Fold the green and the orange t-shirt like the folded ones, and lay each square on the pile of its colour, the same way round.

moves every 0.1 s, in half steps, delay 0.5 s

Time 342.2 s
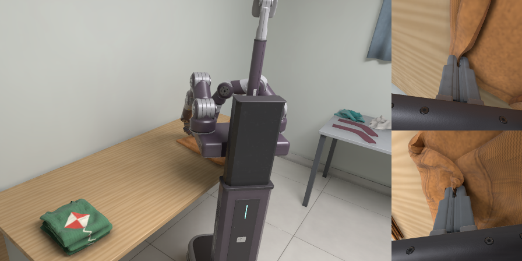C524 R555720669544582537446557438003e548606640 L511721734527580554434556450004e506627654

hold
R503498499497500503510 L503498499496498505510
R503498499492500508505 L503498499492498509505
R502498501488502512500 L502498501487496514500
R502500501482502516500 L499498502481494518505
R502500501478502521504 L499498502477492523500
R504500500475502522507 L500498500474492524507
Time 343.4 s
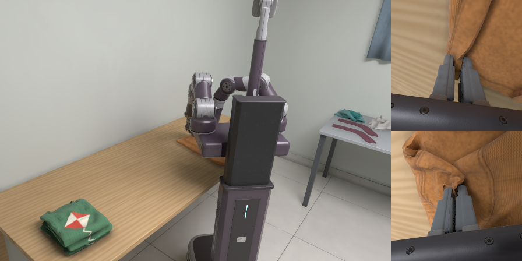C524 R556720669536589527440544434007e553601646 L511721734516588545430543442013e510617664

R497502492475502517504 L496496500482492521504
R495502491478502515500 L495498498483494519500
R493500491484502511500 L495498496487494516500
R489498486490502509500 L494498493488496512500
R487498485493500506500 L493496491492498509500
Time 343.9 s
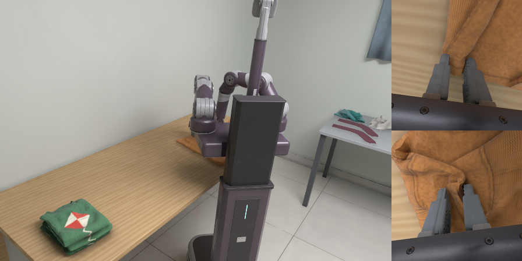C524 R555720669517598503432514428022e558595657 L512721734494597525429513431022e516610677

R484498482494500504500 L492500488492498508500
R481498479 L490500487495498507500
R480498476497500503500 L488500484496498505500
R479498473 L484498482
R477498473498502504500 L483498479497500501500
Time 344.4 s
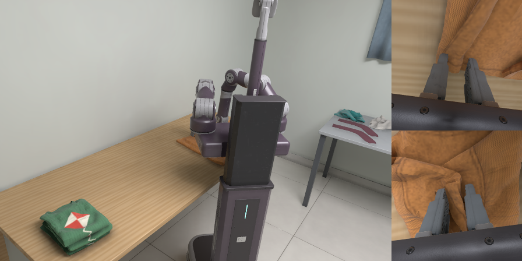C524 R554721668506599487430495429026e560595665 L510721734479597510432492427026e521616678

R475498472498502504500 L482498477499500502500
R476498474 L480498476498500504500
R478498475497500501503 L477498477
R479498478 L479498478
R481498479499500502500 L481498479
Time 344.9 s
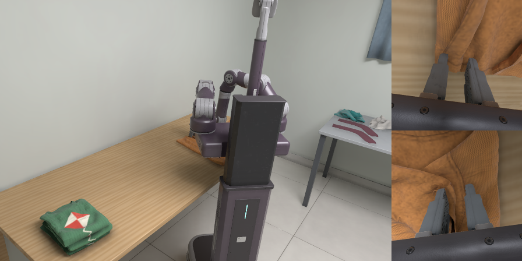C524 R549720662504599483430491429026e558595662 L507721730474596505433486427026e521617678

R484498482499500502500 L486498481
R488496488 L489496484
R491490492500500500500 L492488488
R493480495503498499500 L496480489501500498500
R493470495504498495500 L497468492504500495500
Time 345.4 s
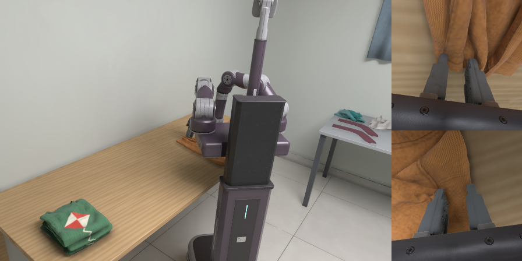C524 R543720656502598482429489430029e554596657 L502721725472596504434484427026e518613677

R495464498507500494500 L499464493505502493503
R495466498507500494500 L498466495504502495503
R496474498 L500474496503500497500
R501486498 L502484496
R503494499501500498500
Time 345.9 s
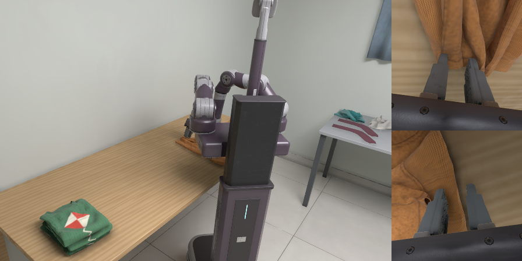C524 R539718653502598483430489430029e552594653 L499719721473596504434485427026e516609676

hold
hold
L501498498
hold
hold
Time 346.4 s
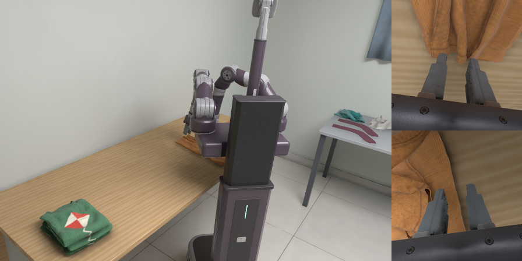C524 R538711653506599486430494429029e552588650 L498712720477597508433490427029e514601674

R507496503502500501503
R513494510
R523490517502502501500
R530486522504504502500
R532484527505504502500
R535484530504504502500 L503498499500502500496
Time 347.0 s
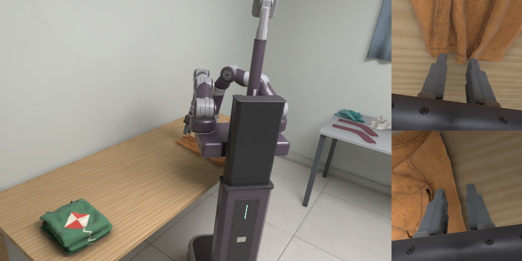C524 R538711653507599487430495429029e552588650 L498713720477597508433490427029e514601674

R535484535502504501500
R536482538503506499503 L504500500500500500497
R537482540503508499500 L509500504497498501500
R542480544504510500504 L513500506
R546480550503512499500 L513502506496500500500
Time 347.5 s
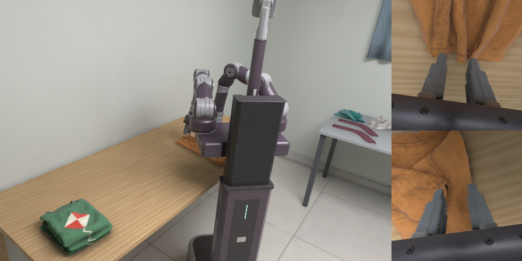C524 R543709658505599489428496431032e556584653 L498713720477597508433490427029e514601674

R548478556503512499500 L515504506496500500495
R549478558503514499500 L516504509494500499500
R550476557503514497500 L518504510494498499497
R550476557503514497503 L516506507
R549476558503514499500 L515506506496500500500
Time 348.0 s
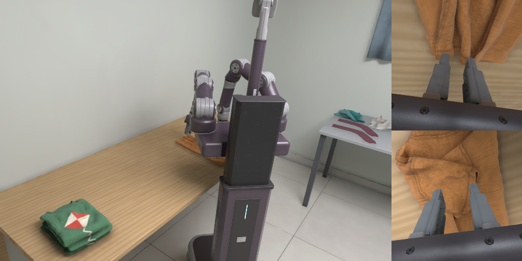C524 R554704670504600491423497436036e565580660 L500713721476597506433488427022e515602675

R547478558503514499500 L513506506496500500500
R545480552503514499500 L513508506496500498495
R541482546503514497500 L509508504498500499500
R535482544503512497500 L506508501
R530486537501510498503 L503508499
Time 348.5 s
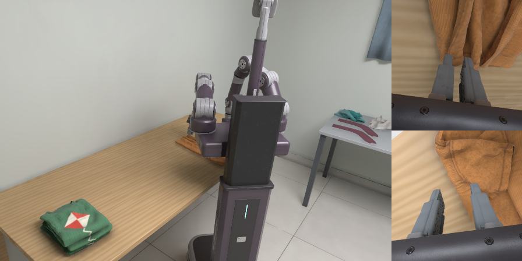C524 R566698685503600492416498446039e577576667 L504715724477597501433485427014e518607676

R525488528500508500500 L501512498500500500500
R517490521501506498500 L500516500
R510492513 L500516500
R505496504 L499516497
L499514497
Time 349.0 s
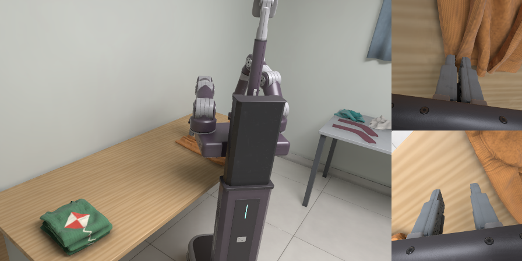C524 R577694698503600493410500456039e587574672 L506717726477597499433483428008e519611677

L499512497
L501508498
L502504501
L504502502
L507500503
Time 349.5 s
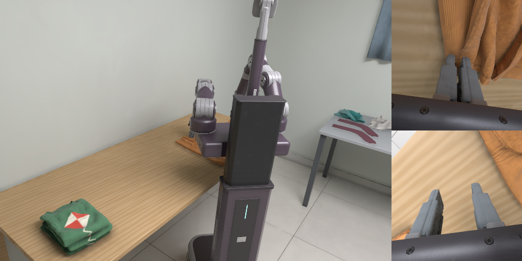C524 R580692702503600493409500459042e590574673 L506722726477597498433483428008e519615678

L510500507
L511500509
L513500510
L514500513
L516500513
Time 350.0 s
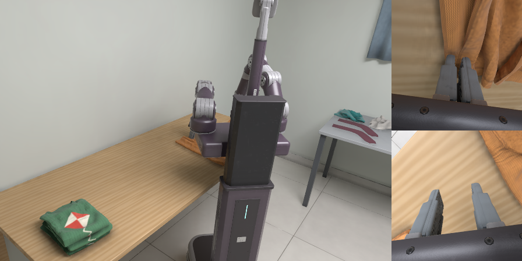C524 R580692702503600493409500459042e590574673 L506723726477597499433483428009e519618678

L516500513
L515500511
L513500510
L512500507
L508500506
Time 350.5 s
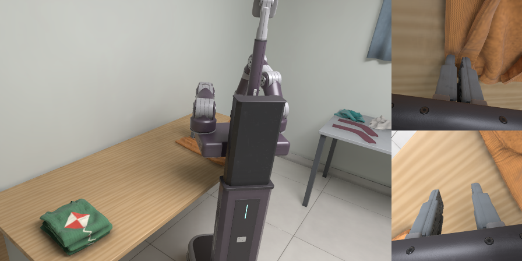C524 R580692702503600493409500459042e590574673 L509723730477597498433483428009e521621679

L505500502
hold
hold
hold
hold
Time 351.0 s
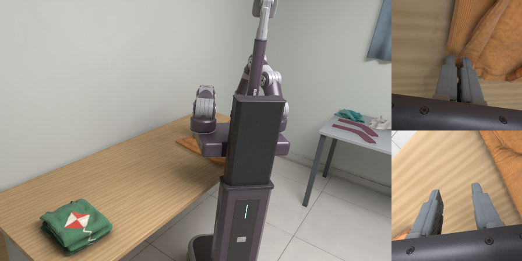C524 R580692702503600493409500459042e590574673 L513723733477597498433483428009e523625679

hold
R499498497
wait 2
R498500499
hold
L500500500500500500504
L499500497497498503500
L498500495496498505505
L496498494
L494498493499500502507
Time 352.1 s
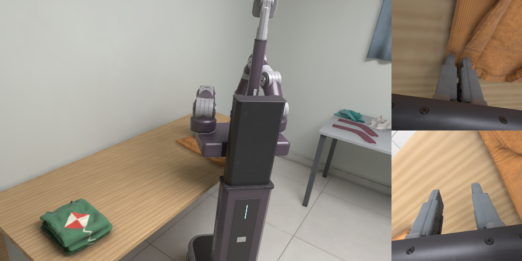C524 R580692702503600493409500459042e590574673 L513723733477597498433483428009e523625679

L494498493501500498500
L494496493504502495506
L494496493506502496500
L495498491506500496506
L495498491504500495500
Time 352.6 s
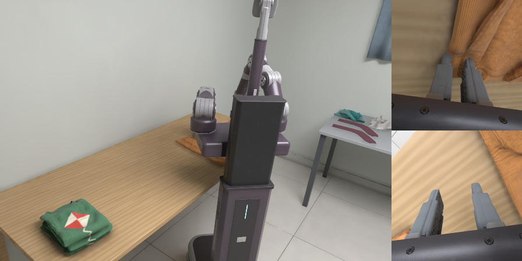C524 R580692702503600493409500459042e590574673 L513723733475597496434480428025e524627679

L495498491504502495506
L494498493504502495500
L494498493503500497506
L494498493503500497500
L494498493503500497506
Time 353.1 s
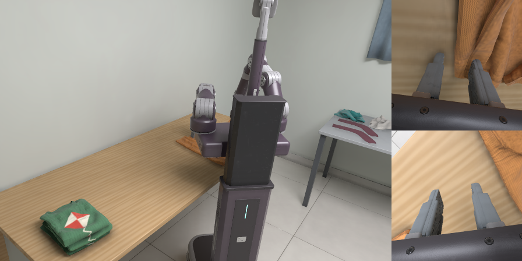C524 R580692702503600493409500459042e590574673 L512723732477597500433484427037e522622679

L494498493
L495498491501500498506
L494498493501502498500
L496498494501502498506
L496498494501500498500
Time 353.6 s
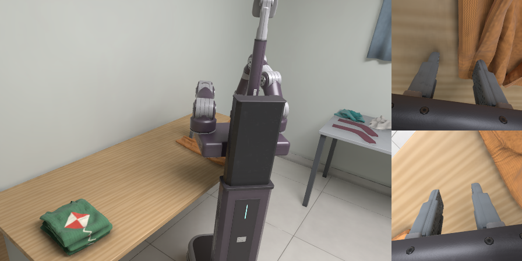C524 R579692702503600493409500459042e590574673 L510723730481598503432489428055e520618678

L497498492
L496498494
hold
hold
hold
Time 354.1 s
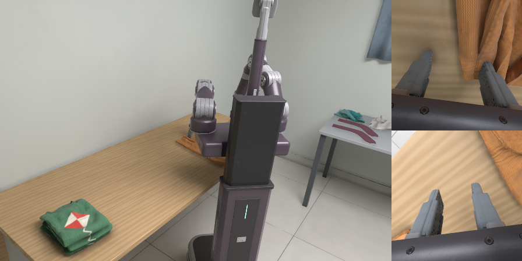C524 R579692702503600493409500459042e590574673 L509723729483598504431491428066e519616678

hold
hold
L499498497
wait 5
L499492497503500499497
L499486497503500499494
L498480495
L496480494500500500491
L494486493
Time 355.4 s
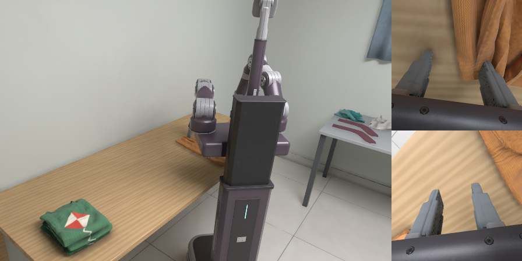C524 R579692702503600493409500459042e590574673 L508723728483598504431491428066e518616678

L495492491497500501491
L494492489496500505500
L492492488495498507491
L492494488492498508500
L492496488492498509492
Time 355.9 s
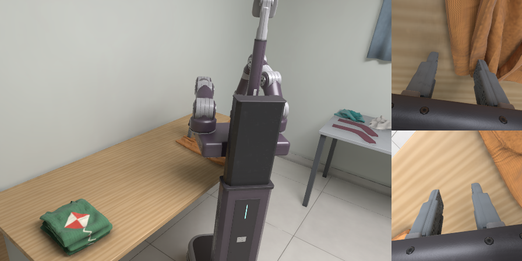C524 R579692702503600493409500459042e590574673 L508720728483598506431493428051e518612677

L493496486492498509500
L494496489492498508491
L495496491493498506500
L496498494495500507500
L498502495496500505500
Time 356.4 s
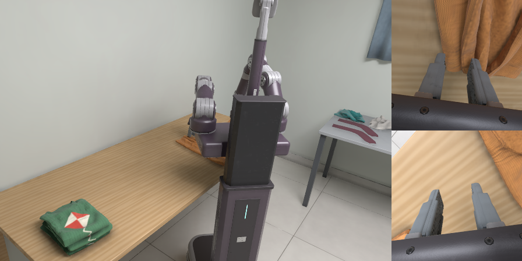C524 R579692702503600493409500459042e590574673 L506718725480598502432487427033e518611677

L500506496
L501510498
L501514498
L499516497499500502500
L499516497
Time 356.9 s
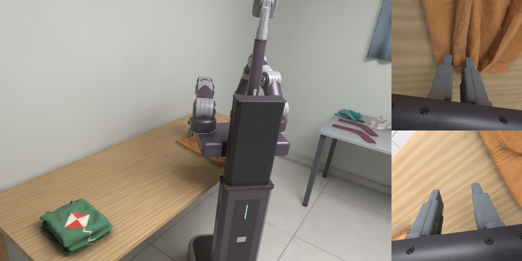C524 R579692702503600493409500459042e590574673 L504718723473596495434478428016e519613678

L501512498
L501508498
hold
R501498498 L499504497500500500505
L501504498502500496500
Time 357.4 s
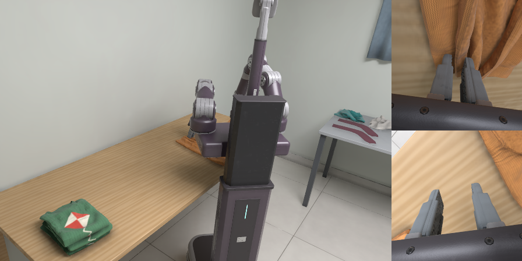C524 R579692702503600493409500459042e590574673 L504721723472596493435476428016e520617678

L504504500505500493507
L504506502508502492500
L504506502507502494506
L505504502504502495500
L505504502504500495507
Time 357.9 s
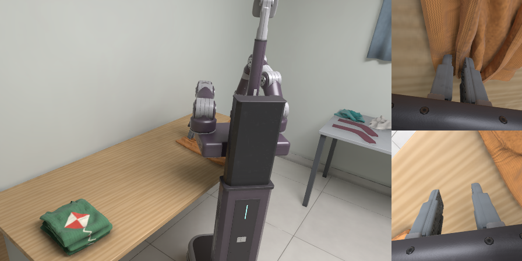C524 R580692702503600493409500459042e590574673 L504723723472596493435476428019e520618678

L505504502504500495500
L505504502504500495506
L505504502503502497500
L505504502503502497507
L505504502
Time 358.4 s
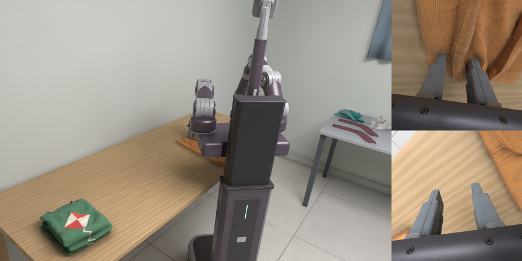C524 R580692702503600493409500459042e590574673 L505723724477597498433483428031e519616678

L505504502501500498506
L507504503503500499500
L506504501503500499506
L506504501501500498500
L506504501501500498506
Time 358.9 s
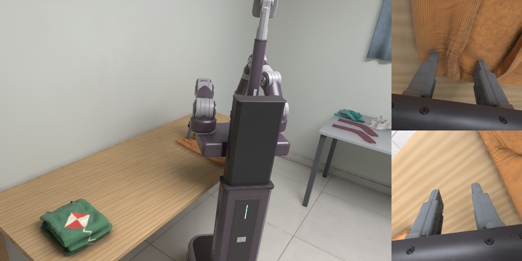C524 R580692702503600493409500459042e590574673 L506723725480598502432488428050e518615678

L505504502
L505504502500502500500
hold
L502504496500500500500
hold
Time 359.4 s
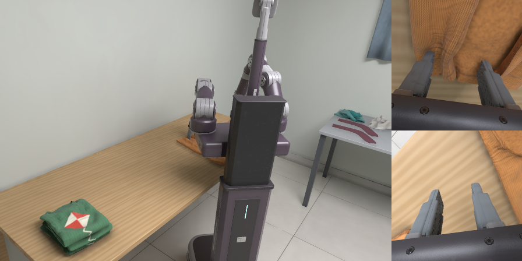C524 R580692702503600493409500459042e590574673 L508723727482598504432491427061e518615678

hold
hold
L502504496503502497500
L502502496508502492500
L499502497513502486500
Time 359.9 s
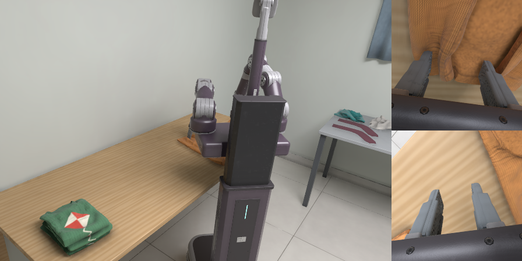C524 R580692702503600493409500459042e590574673 L509723728483598505431492428067e518615678

L499500497516504483500
L499498497515504485500
L499496497511504490493
L497498497508502492500
L495500496504500495494
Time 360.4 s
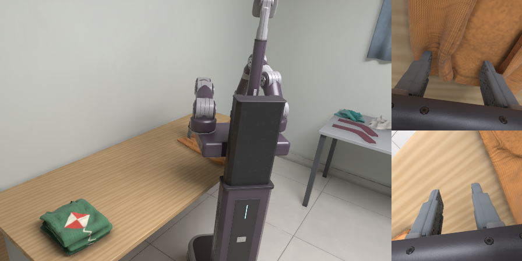C524 R580692702503600493409500459042e590574673 L509723728487599510430498428067e517614677

L493500495503500497500
L494500493503500497494
L494500493
L495500491502502496495
L497502492503502497500
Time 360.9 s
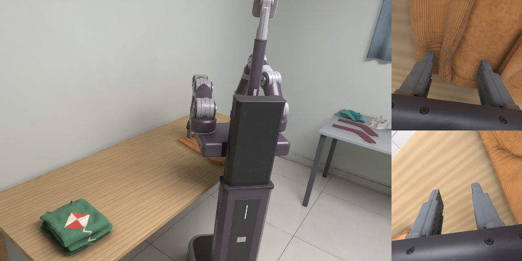C524 R580692702503600493409500459042e590574673 L508723727497598520429512430060e513609676

L497500492503502497494
L497500492504500495500
L494502493505500493494
L494502493505502493500
L496500494505502493495
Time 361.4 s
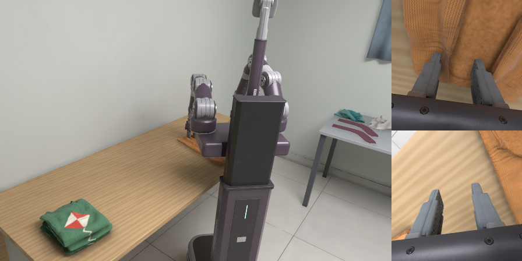C524 R580692702503600493409500459042e590574673 L507723726500597522429516431043e511608675

L497502492507502494500
L496500494507502494495
L496502494508502492500
L496500494508502491497
L496502494508502491500
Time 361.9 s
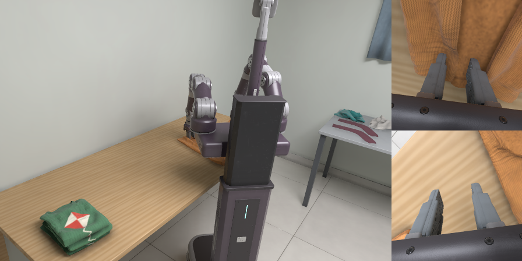C524 R580692702503600493409500459042e590574673 L505723725504596526429522433025e508608674

L498502495508502491500
hold
L499502497
L501496498496500505503
L503488499491498511505
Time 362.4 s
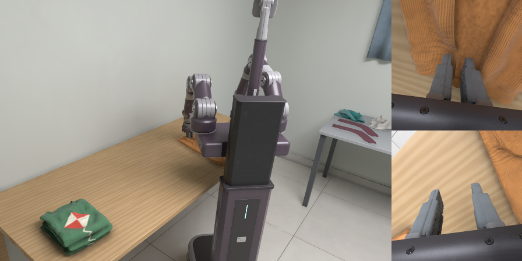C524 R580692702503600493409500459042e590574673 L504723724511594532430530435017e505610668

L504478500485496515500
L504470502481496518500
L504470500484496517500
L503476499487496514500
L500484500491498511500
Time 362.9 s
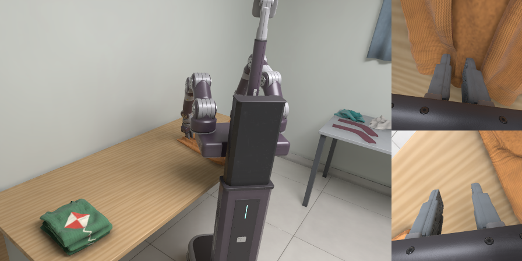C524 R580692702503600493409500459042e590574673 L504722723512594533430532436022e504611666

L498492499495500507503
hold
hold
L501498498
hold
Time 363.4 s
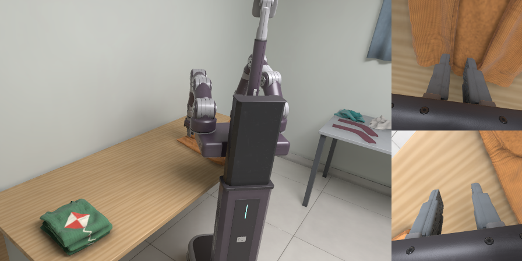C524 R580692702503600493409500459042e590574673 L505717724500598522429515431022e509601674

hold
hold
hold
L501488498500502500500
R497500501502498501500 L502476496497508501500
R497500503502494501500 L504462495497514503503
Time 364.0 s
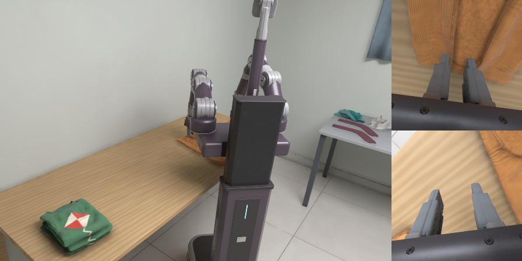C524 R580692702503600493409500459042e590574673 L504716724497598519429512431025e510601675

R496500505501492503500 L507454494495518502500
R495500507499490502500 L507456494495522502500
R494500508502488501500 L507466494495524502500
R491502511502486501500 L507478494497524503500
R490502513502482501500 L507486494497524503500
R489502515502480501500 L509492495497526503503
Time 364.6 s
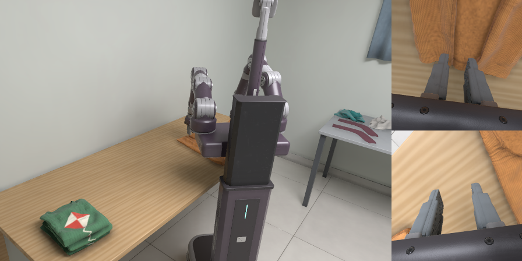C524 R579692703503600494409500458042e589574673 L505712724497598518425510434028e511597674

R488502517504478502500 L512492497499528502500
R488502517503478503500 L514492497499532502500
R487502516503476503500 L514492497499534502500
R486504518504474502500 L513494499498536504500
R485504520502474501500 L513494499498538504500
